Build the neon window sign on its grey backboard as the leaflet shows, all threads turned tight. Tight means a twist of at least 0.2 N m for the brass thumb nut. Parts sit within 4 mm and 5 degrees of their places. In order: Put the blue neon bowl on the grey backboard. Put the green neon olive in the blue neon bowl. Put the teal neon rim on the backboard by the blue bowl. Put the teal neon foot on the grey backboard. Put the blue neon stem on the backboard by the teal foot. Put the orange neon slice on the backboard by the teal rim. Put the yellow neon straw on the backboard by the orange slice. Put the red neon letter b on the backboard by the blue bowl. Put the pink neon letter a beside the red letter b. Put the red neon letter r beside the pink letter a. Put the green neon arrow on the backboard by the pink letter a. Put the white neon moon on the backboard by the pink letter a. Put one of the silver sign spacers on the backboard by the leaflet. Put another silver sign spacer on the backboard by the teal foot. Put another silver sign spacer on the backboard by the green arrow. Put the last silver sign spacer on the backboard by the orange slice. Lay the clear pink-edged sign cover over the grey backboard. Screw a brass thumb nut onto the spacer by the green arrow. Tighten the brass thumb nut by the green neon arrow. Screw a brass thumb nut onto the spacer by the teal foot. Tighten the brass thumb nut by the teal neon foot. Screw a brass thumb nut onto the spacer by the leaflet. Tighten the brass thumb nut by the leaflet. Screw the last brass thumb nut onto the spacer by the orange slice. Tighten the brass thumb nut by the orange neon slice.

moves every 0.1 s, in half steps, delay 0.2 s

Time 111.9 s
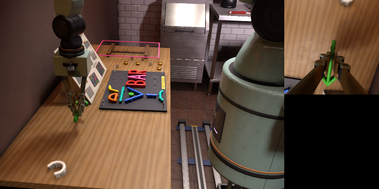C528 R442649492499600499400499502010e464448488

R578500602
R578500602
R578500602501500498500
R578500602
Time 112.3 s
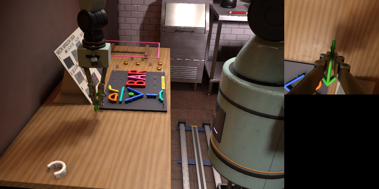C528 R457649511499600500400499503010e472447503

R578500605
R578500605
R577498604
R575496605501502498500
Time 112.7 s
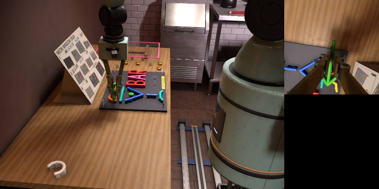C528 R474649533500600500400500503010e486447523

R575496608
R575498608
R577498607
R577498607501500498500
